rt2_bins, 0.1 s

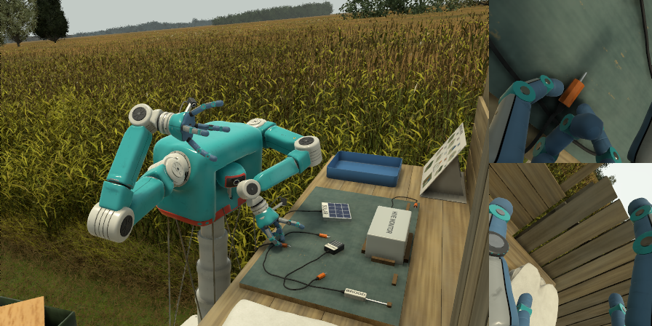R 316 -372 498, 97 23 -7, 24 -95 18, 126, tips 0 -73 123, 72 0 123, 0 72 123, -72 0 123. L 353 -69 39, 54 13 -83, 81 19 55, 67, tips 0 98 106, 18 0 123, 0 17 79, -18 0 123. Base. Camera 965 -1226 783, -52 79 -33, 84 55 0

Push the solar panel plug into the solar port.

0 128 128 128 128 128 128 0 128 128 128 128 128 128 128 128 128 128 128 128 128 128 126 128 128 127 118 128 128 128 128 128 128 128 128 128 128 128 128 128 128 128
